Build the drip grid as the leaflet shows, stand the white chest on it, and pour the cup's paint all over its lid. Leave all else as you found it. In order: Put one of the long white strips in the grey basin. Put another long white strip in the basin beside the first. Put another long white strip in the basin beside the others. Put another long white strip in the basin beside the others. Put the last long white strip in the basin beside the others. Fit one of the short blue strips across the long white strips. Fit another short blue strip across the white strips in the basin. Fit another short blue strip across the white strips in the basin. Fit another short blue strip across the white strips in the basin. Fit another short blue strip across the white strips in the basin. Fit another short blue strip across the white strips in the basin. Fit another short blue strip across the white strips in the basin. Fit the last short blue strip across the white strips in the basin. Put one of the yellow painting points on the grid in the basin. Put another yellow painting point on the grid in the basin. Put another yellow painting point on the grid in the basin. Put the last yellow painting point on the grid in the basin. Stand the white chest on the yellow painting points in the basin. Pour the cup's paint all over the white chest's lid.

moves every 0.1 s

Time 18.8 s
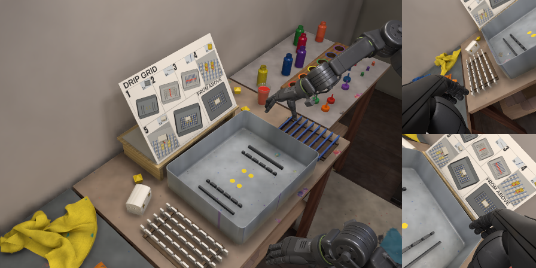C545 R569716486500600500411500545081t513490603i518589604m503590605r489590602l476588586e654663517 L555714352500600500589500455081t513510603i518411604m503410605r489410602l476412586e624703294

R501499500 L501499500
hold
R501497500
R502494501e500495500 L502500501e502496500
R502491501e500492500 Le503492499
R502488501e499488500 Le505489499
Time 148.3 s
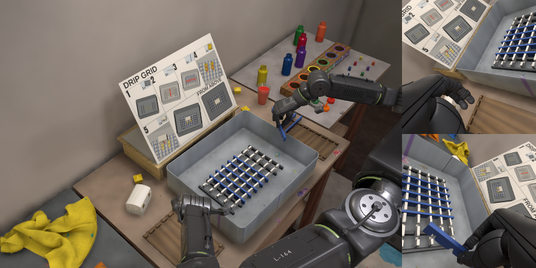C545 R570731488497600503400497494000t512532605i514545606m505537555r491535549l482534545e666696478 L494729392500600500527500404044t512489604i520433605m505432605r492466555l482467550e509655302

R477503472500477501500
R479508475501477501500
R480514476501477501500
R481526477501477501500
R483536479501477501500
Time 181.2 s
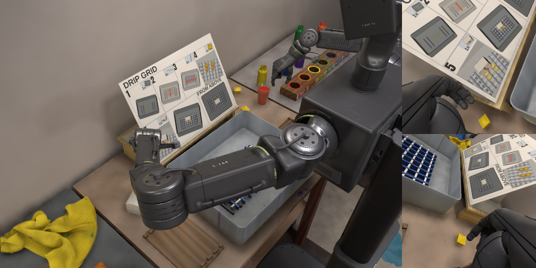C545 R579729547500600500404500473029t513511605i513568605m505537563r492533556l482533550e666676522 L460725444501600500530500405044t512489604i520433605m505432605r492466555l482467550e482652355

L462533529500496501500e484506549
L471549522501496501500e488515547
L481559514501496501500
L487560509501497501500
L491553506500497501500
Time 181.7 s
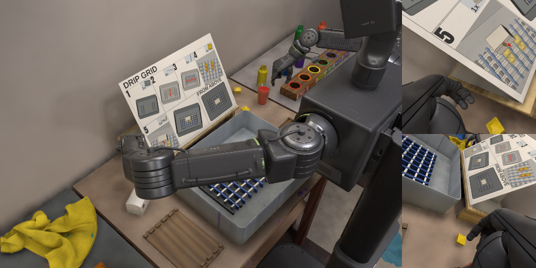C545 R579729547500600500404500473029t513511605i513568605m505537563r492533556l482533550e666675522 L448744454501600500535499406044t512489604i520433605m505432605r492466555l482467550e477659374

L493541504
L496525501
L498512500501499501500
L500503499
hold
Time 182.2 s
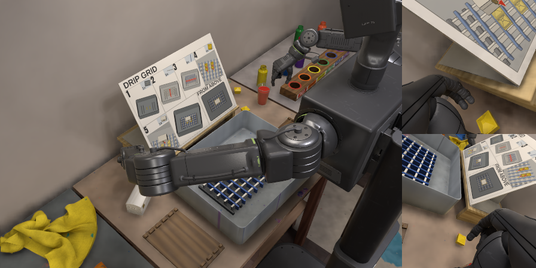C545 R579729547500600500404500473029t513511605i513568605m505537563r492533556l482533550e666675522 L446755456500600500537500407044t512489604i520433605m505432605r492466555l482467550e477666380

hold
L501505499
L501511500t500498500i500502500m500502500
L501516500t500495500
L501517500500501500500t500498500
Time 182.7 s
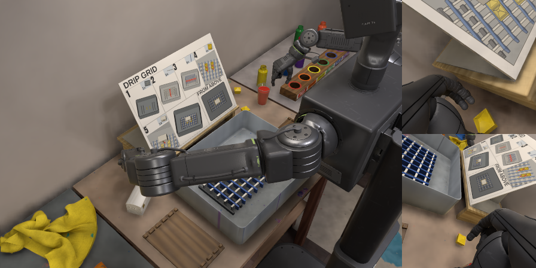C545 R579729547500600500404500473029t513511605i513568605m505537563r492533556l482533550e666675522 L446758456500600500537500407042t512488605i520434605m505433605r492466555l482467550e478668381

L501516500t500496500i500502500m500502500
L501514499t500501500i499500500m500501500
L501509499i499500500
L501504499i500499500
hold
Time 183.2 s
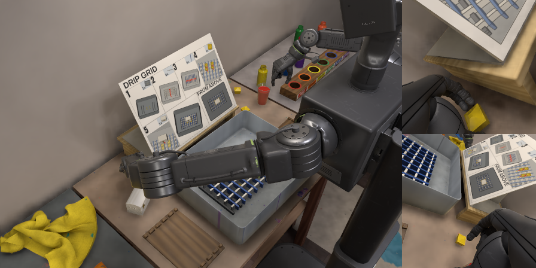C545 R579729547500600500404500473029t513511605i513568605m505537563r492533556l482533550e666675522 L446764456500600500536500407039t512486605i519435605m505435605r492466555l482467550e479672383

Lt500497500i501503500m500503500
Lt500495500i500505500m500505500
hold
Lt500495500i500505500m500505500
Lt500496500i500505500m500505500
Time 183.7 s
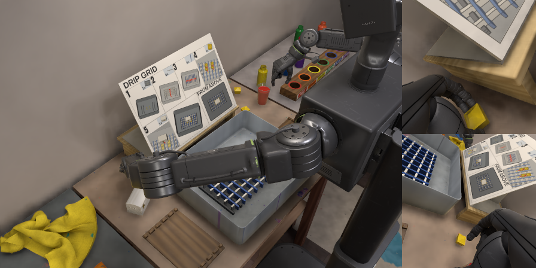C545 R579729547500600500404500473029t513511605i513568605m505537563r492533556l482533550e666675522 L446764456500600500536500407030t512482605i520439605m505440605r492466555l482467550e479672383

Lt500496500i500505500m500505500
Lt500501500i500505500m500503500
Lt500495499i500501500m500501499
Lt501490498i500502499m500503499r500500498l500500498
Lt501485497i499503499m500504498
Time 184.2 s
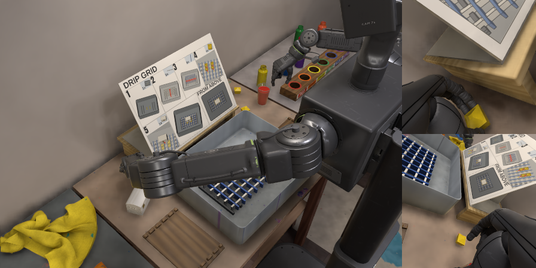C545 R579729547500600500404500473029t513511605i513568605m505537563r492533556l482533550e666675522 L446764456500600500536500407027t512482605i520443606m505443605r492466555l482468550e479672383

L501498499t501487497i499505498m500505498r500500497
L501490499t501487497i499507499m500507498l501500498
L502480499t501488497r500500498
L504469498500502500500r500500498l501500498
L506460496500505500500i499507498r500500498l500500498
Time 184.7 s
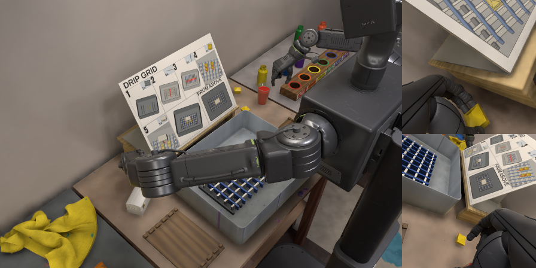C545 R579729547500600500404500473029t513511605i513568605m505537563r492533556l482533550e666675522 L446758456500600500536500407025t513479604i520442606m505442605r492466552l483467547e478668380

L511450491500511500500
L516443487500515500500r499500498l500500498e501474465
L526444480500519500500e505476458
L535452473500521500500e509481455
L546467466500522499500r500499498l500499499
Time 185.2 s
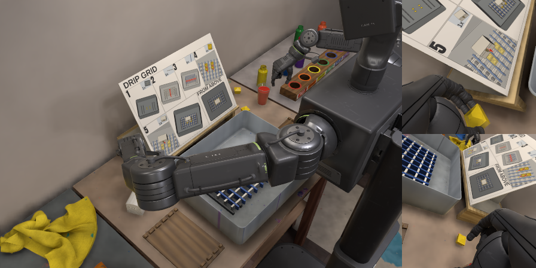C545 R579729547500600500404500473029t513511605i513568605m505537563r492533556l482533550e666676522 L452739451499600500519500402025t513480604i520443605m505443605r492466549l482467544e479658365

L553481464500521499500
L559493470500521499500
L563498482499521499500
L564500501499521499500
L564500517499521499500e493500514
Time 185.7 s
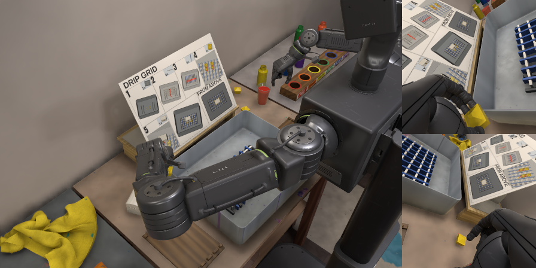C545 R579729547500600500404500473029t513511605i512568605m505537563r492533556l482533550e666676522 L477732439499600500485500401025t513480604i520443605m505443605r492465548l482466544e484657350

L564500527500520499500e487499530
L563501531500520499500
L563504530500520499500
L562509528500520499500
L560520522500520499500
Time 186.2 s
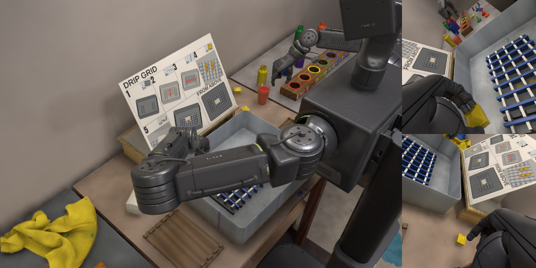C545 R579729547500600500404500473029t513511605i513568605m505537563r492533556l482533550e666676522 L501733450499600500459499409025t513480604i520443605m505443605r492465548l482466544e479658366

L556530515501519500500
L551539508501518500500
L545542503501517500500
L536538500500514499500
L527529498500511499500
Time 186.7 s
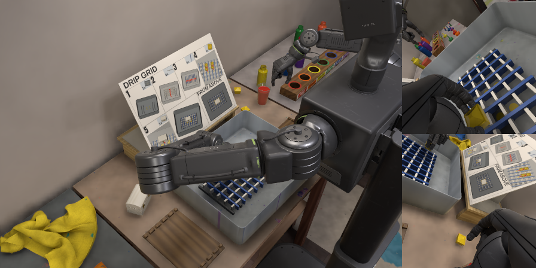C545 R579729547500600500404500473029t513511605i513568605m505537563r492533556l482533550e666676522 L525749456499600500434500425025t513480604i520443605m505443605r492465548l482466544e478668383

L516517498
L507507499501503500500
L502501499
hold
hold
hold
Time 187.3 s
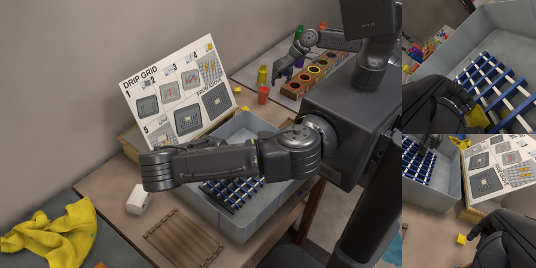C545 R579729547500600500404500473029t513511605i513568605m505537563r492533556l482533550e666676522 L529753455500600500430500429025t513480604i520443605m505443605r492465548l482466544e478671386

hold
L500500499
L499500499
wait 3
L501503499
L502507500501500500500
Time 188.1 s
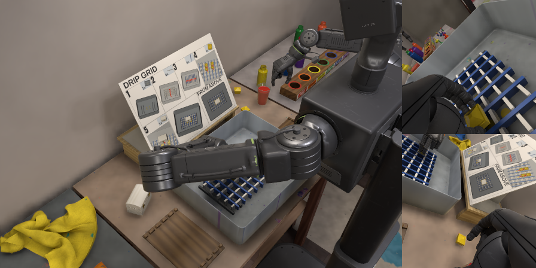C545 R579729547500600500404500473029t513511605i513568605m505537563r492533556l482533550e666676522 L528754455500600500430500429025t513480604i520443605m505443605r492465548l482466544e478671386

L502510500e501503505
L502510500502500501500
L501508500
L501508499
L500507499500500500500
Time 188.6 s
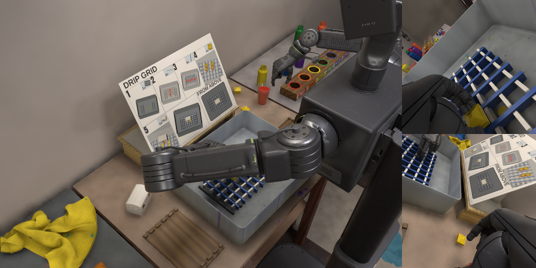C545 R579729547500600500404500473029t513511605i512568605m505537563r492533556l482533550e666676522 L529758456499600502430501429025t513480604i520443605m505443605r492465548l482466544e479673387

L500507498
hold
hold
L500500499
hold
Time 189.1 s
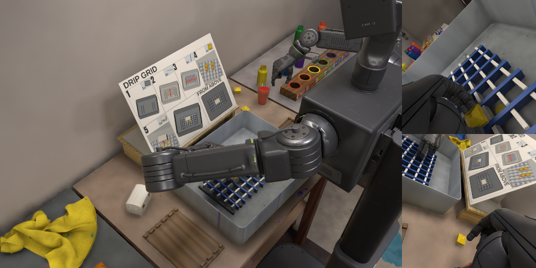C545 R579729547500600500404500473029t513511605i513568605m505537563r492533556l482533550e666676522 L529760456499600502430501429025t513480604i520443605m505443605r492465548l482466544e479674388

hold
R498495499500503500500 Lt500491498i500504499m500505498r500499499l500499500
R494490499500506500500 L501499499t500497500i500501500m500502500r500499500
R485486499500512500500 L501498499t500501500i500499500m500499500r500501500l500501500
R477486499500516500500 Lt500501500i500499500m500499500r500501500l500501500
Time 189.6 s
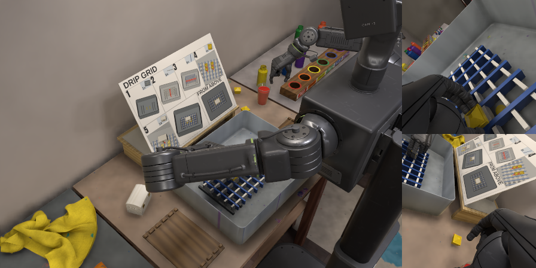C545 R576726547500600500402500481029t513511605i513568605m505537563r492533556l482533550e665675522 L529759456499600502430501429027t512481605i520442605m505442606r492465548l482466544e479674388

R472489499500520500500 L500497499t500501500i500498500m500498500
R470493500500521500500 L500496499t500502500i500497500m500497500
R469496500501522500500 L500490499t500505500i500495500m500494500r500500501l500500501
R467499500501523501500 L500482498t500502500i500498500m500498500r500500503l501500503
R466501499501523501500 L496472495500498500500t500506500i500494500m500494500l501501503
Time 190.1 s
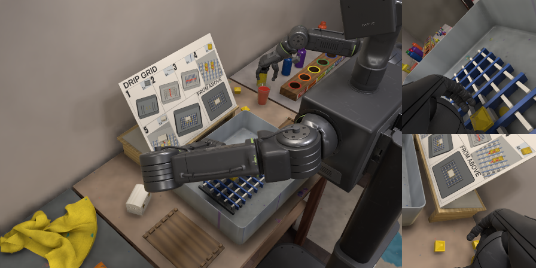C545 R563724548500600500401500513029t513511605i513568605m505537563r492533556l482533550e658681524 L529755456499600502430501428035t512485605i520437605m505437606r492466549l482467545e479672387

R467505500500523501500 L491465490500496500500r500500505l501500504
R471509499500523500500 L482458484500493500500l500500503
R476514499500523500500 L475455477500491500500r500500504
R481519499501523501500 L467456471500489499500r500500502
R486523499501523501500 L462462466499488499500r500500502l500500502
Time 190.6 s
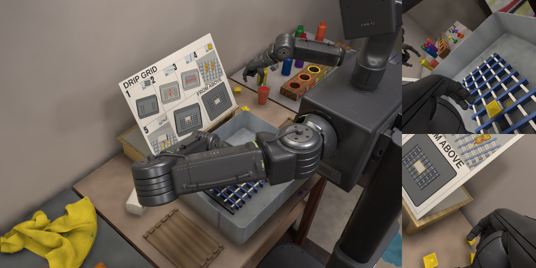C545 R551729548500600500411500545029t513511605i513568605m505537563r492533556l482533550e647690524 L519738448499600502439501421044t512489605i520433605m505433606r492466555l482467549e478662371

R491528499501523500500 L457472462499487499500
R494533499500523500500 L454481460499486500500
R496536499500523500500 L450489459499486500500
R497538499500523500500 L449493458499487500500
R498538499501523500500 L449495457499487500500
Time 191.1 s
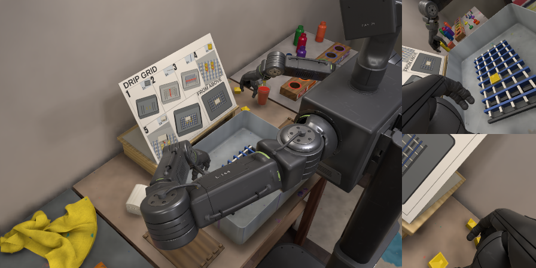C545 R548744548500600499431500573029t513511605i513568605m505537563r492533556l482533550e640700519 L498731431500600501456501410044t512489605i520433605m505433606r492466555l482467550e487657345

R499536499501522500500 L449495457499488500500
R499531499501519500500 L450496457499488500500
R500524499500515500500 L452496460499488500500
R500515500 L459496465499489500500
L468497473499492500500
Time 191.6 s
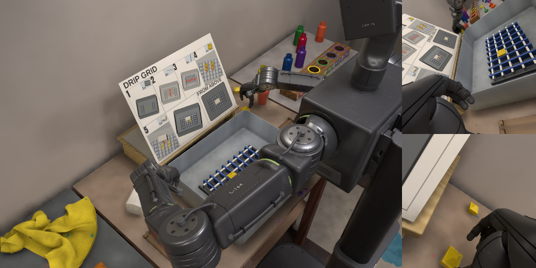C545 R547755548499600500450500587029t513511605i513568605m505537563r492533556l482533550e635708513 L478729414500600500472501404044t512489605i520433605m505433606r492466556l482467550e497656332

L481498483500495500500
hold
hold
hold
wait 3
L502499501
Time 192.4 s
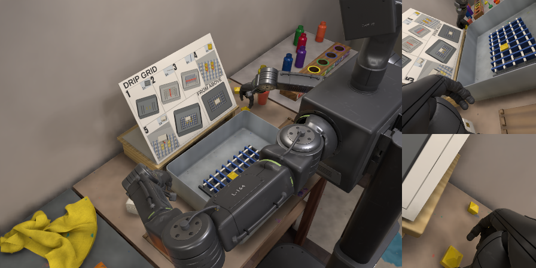C545 R548755548499600500450500587029t513511605i513568605m505537563r492533556l482533550e634709512 L474729411500600501475501403044t512489605i520433605m505433606r492466556l482467550e499656330

hold
L502499501
hold
hold
hold
R502505501
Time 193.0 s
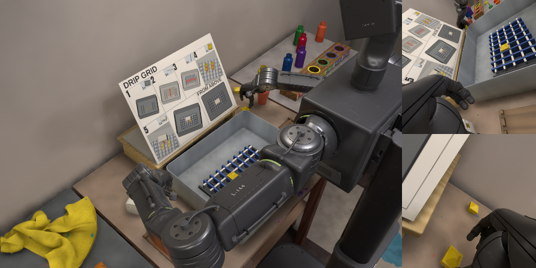C545 R548755548499600500450500587029t513511605i513568605m505537563r492533556l482533550e634709512 L474729412500600501475501403044t512489605i520433605m505433606r492466556l482467550e498656330

R502511502t500502500i500498500
R501516502t500505500i500495500m500500499r500500499
R500516501t500502500i500498500m500500499r500501500
R501516501m500499500
R501514500m500500501e498501499
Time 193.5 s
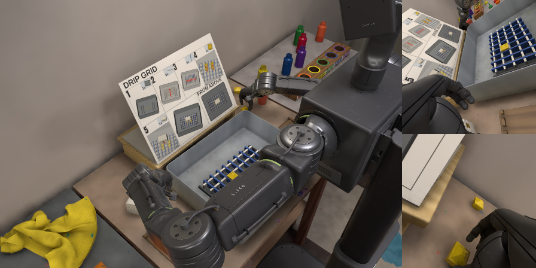C545 R548761549500600500450500586024t513514605i513565606m505537562r492534556l482533550e634710511 L474729412500600501475501403044t512489605i520433605m505433606r492466556l482467550e498656330

hold
R501504500
Rr500499500
Rt500503500i500497500
Rt500505500i500494500
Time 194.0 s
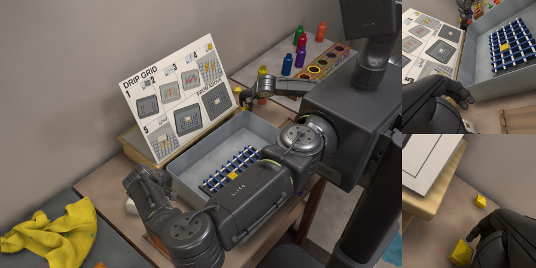C545 R548763549500600500450500587024t513514605i513564606m505537563r492534556l482533550e633710511 L474729412500600501475501403044t512489605i520433605m505433606r492466556l482467550e498656330

Rt500505500
Rt500505500i500494500
Rt500505500i500494500
Rt500505500i500494500
Rt500502499i500497499
Rt500506498i501493498m500500498r500501499l500500499
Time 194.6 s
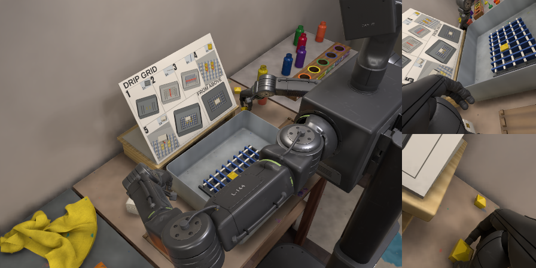C545 R548763549499600500450500587015t513519605i512558606m505537563r492533556l482533550e633710511 L474729412500600501475501403044t512489605i520433605m505433606r492466556l482467550e498656330

R501498499t500509497i501490497m500500497r500500497l501500498
R501490499i501491498
R501481499500499500500t500510498m500500497l501500498
R501471496500497500500t501509499m500500497r500500498l500500498
R500465491500493500500r500500498
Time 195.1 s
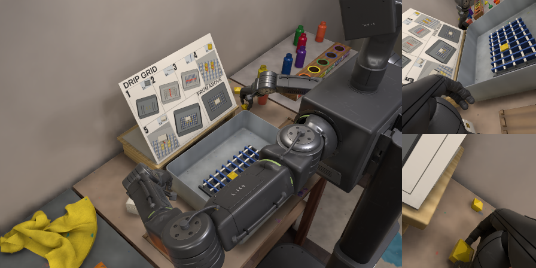C545 R548759549499600500449500586014t512520604i512557605m505537559r492533553l483533548e634709512 L474729412500600501475501403044t512489605i520433605m505433606r492466556l482467550e498656330

R499458482500487500500m500500497r500500498l500500498
R499452475500481499500
R498447470500477500500m500500497r500500498l500501498
R497445468500476500500e508477518
R497445466500475500500e506469523
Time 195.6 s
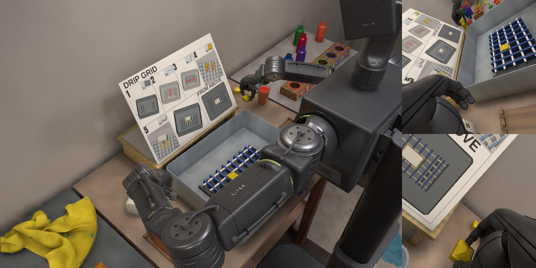C545 R546738539500600501429499570014t513520605i512557605m506537555r492533550l482533545e639702518 L474729412500600501475501403044t512489605i520433605m505433606r492466556l482467550e498656330

R497448464500475500500m500501498r500501498l500501499e503459528
R497455461499476500500e501457527
R496464456499476500500e497463522
R496476450499476499500e492475514
R495485445499475499500t500509498r499501499l500501499e488489507
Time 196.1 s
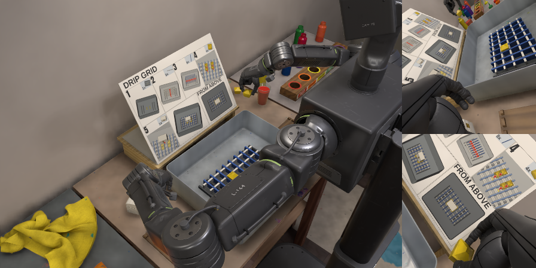C545 R544720521500600501409499541015t513520605i512557605m506538553r492534548l482534544e639687527 L474729412500600500475501403044t512489605i520433605m505433606r492466556l482467550e498656330

R494493440499475500500e484500502
R493497438499475500500e479502502
R493500436499476500500e475501502
R493500436499476500500e471503500
R493500436499476500500e467501500
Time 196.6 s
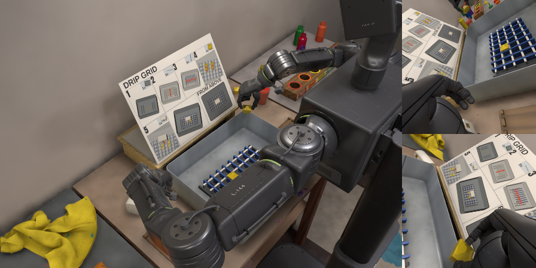C545 R541718498500600501400500509015t513520605i512557605m506538553r491535547l482535543e630687528 L474729412500600501475501403044t512489605i520433605m505433606r492466556l482467550e498656330

R494502438499476500500e465501499
R495508442499476500500e466503496
R495516447499476500500
R495527452499476500500
R496537457500476500500 L502499500
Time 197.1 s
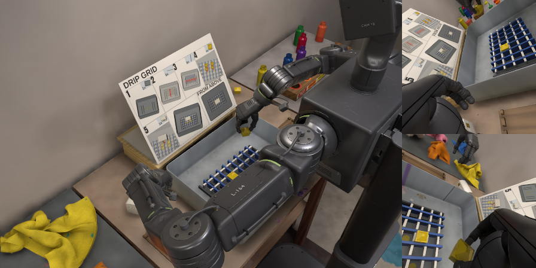C545 R538722473500600500403500474015t513520605i512557605m506538553r491535547l482535543e617690526 L474729412500600501475501403044t512489605i520433605m505433606r492466556l482467550e498656330

R497546461500476500500e485525482
R497551464500476500500e487525481
R497552466499476501500
R498550468499477501500
R498543473499481501500
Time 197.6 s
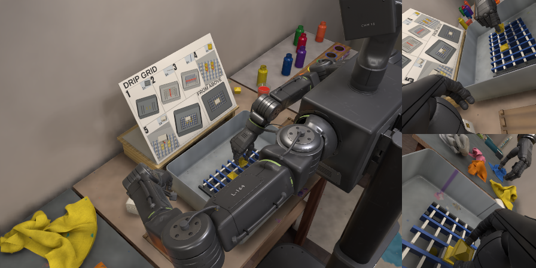C545 R535744455500600500421500439015t513520605i512557605m506538553r491535547l482535543e610699519 L474729412500600501475501403044t512489605i520433605m505433606r492466556l482467550e499656330

R499534480500485500500
R500520488500491500500
R501509495
hold
R501500500
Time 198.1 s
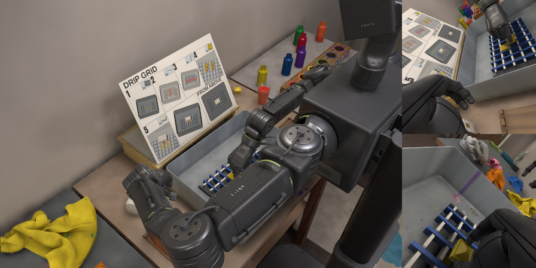C545 R535753450500600500430500429015t513520605i512557605m506538553r491535547l482535543e606702515 L474729412500600501475501403044t512489605i520433605m505433606r492466556l482467550e499656330

hold
R501500500
R502503500500500501500
R502507500500500502500
R502510501
R502510501499500502500
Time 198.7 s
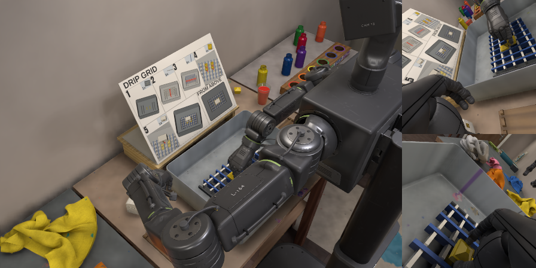C545 R535756450499600500430499429015t513520605i512557605m506538553r491535547l482535543e607703515 L474729412500600501475501403044t512489605i520433605m505433606r492466556l482467550e498656330

R502509501
R501508500
R501507500
R501506500
R501504500
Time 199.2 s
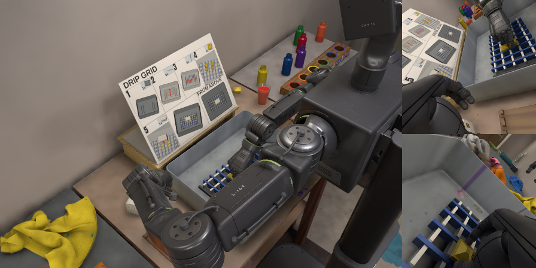C545 R535759450498600499430498429015t513520605i512557605m506538553r491535547l482535543e608704514 L474729412500600501475501403044t512489605i520433605m505433606r492466556l482467550e498656330

hold
hold
hold
Rt500507499i501493499r500501500
R501498500t500502500i500498500
Rt500499500i500501500r500499500
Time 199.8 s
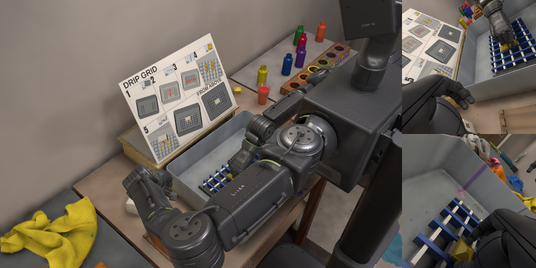C545 R535760450498600499430498429015t512520605i512558606m506538553r491536547l482535543e608704514 L474729412500600501475501403044t512489605i520433605m505433606r492466556l482467550e498656330

R501497500t500499500i500501500r500499500
Rt500498500i500502500
R501496500t500498500i500502500
R501489500t500495500i500506500m500500501r500500501l500499501
R502481501500501500500t500499500i500501500m500499505l500500502
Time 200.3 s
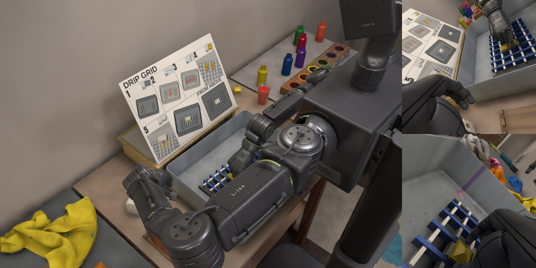C545 R535758450498600499430498429020t512517605i512561606m506538553r492535547l482535543e608704514 L474729412500600501475501403044t512489605i520433605m505433606r492466556l482467550e498656330

R502474506500504500500t500495500i500505500m500498506r500499505l500499503
R502472514500507500500t500496500i500505500m500499506r500499504l501497504
R502470527500513500500m500500505l501498504
R503469538500518500500r500500502l500500503
R503469545500522500500r500500502l500500502
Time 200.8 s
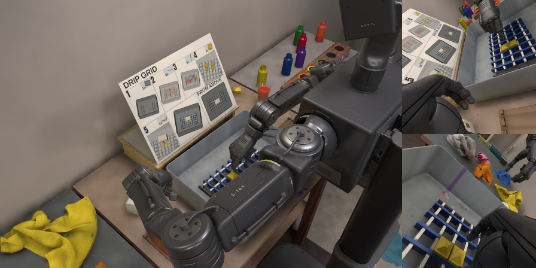C545 R535746458498600500421498439028t512512605i512568606m506536561r492534552l482533548e612700519 L474729412500600501475501403044t512489605i520433605m505433606r492466556l482467550e498656330

R504469548500523500500i501500500m500500501
R505471550500524500500r500500502
R506473552500524500500l500500501
R508479552500524500500
R509485551500524500500r500500501
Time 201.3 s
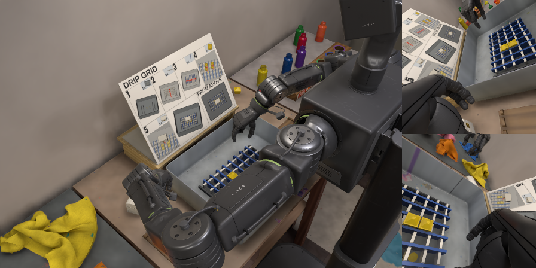C545 R537735477498600500406498466028t512511605i513567606m506536562r492534555l482533550e624693525 L474729412500600501475501403044t512489605i520433605m505433606r492466556l482467550e499656330

R512492551500524499500e528486508
R513496552500523499500e528486507
R515498553500523500500e528486505
R515499554500523500500
R516500555500524500500
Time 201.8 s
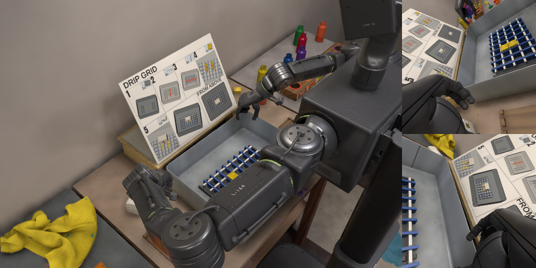C545 R542732502498600500400498504028t512511605i513567606m506536562r492533555l482533550e637687527 L474729412500600501475501403044t512489605i520433605m505433606r492466556l482467550e499656330

R516500555500524500500
R515500554500524500500
R514499554501524500500
R511500553501523500500
R508500553501523500500
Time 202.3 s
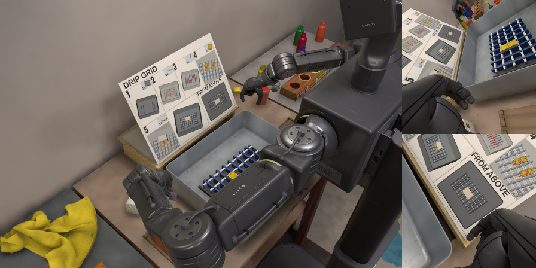C545 R548732525499600500408499539028t512511605i513567606m506536562r492533555l482533550e645684527 L474729412500600501475501403044t512489605i520433605m505433606r492466556l482467550e499656330

R503499555500524500500
R499499557500524500500
R495499558500524500500
R492500556501524499500e477502504
R491500555501524500500
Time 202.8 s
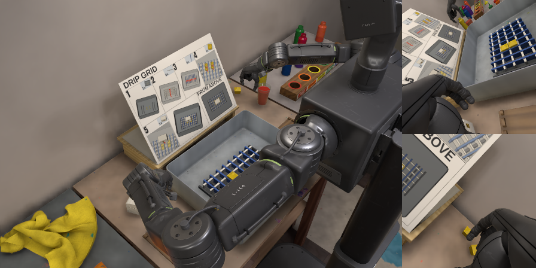C545 R548732549499600500427500568028t512511605i513567606m506536562r492533555l482533550e641684528 L474729412500600500475501403044t512489605i520433605m505433606r492466556l482467550e499656330

R490501553501524500500
R490505549500523500500
R491512544500523500500
R492523539501523500500
R493534535501524500500
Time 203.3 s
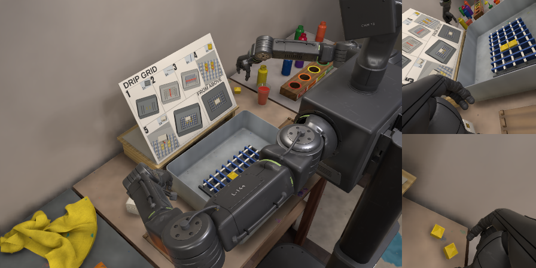C545 R544736570499600499455500589028t512511605i513567606m506536562r492533555l482533550e628687529 L474729412500600500475501403044t512489605i520433605m505433606r492466556l482467550e499656330

R494541530501523500500
R495543525501522500500
R496538518501518500500
R497529512501514499500
R499517506
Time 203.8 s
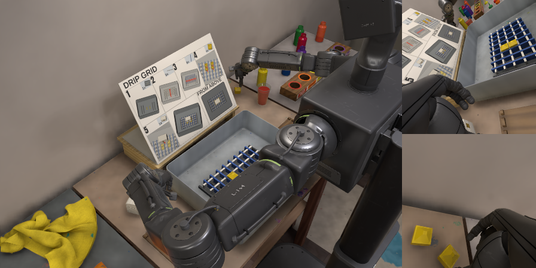C545 R542753581500600499484501599028t512511605i513568606m506536562r492534555l482533550e613693524 L474729412500600500475501403044t512489605i520433605m505433606r492466556l482467550e499656330

hold
R501501500501501500500
R501500500
hold
hold
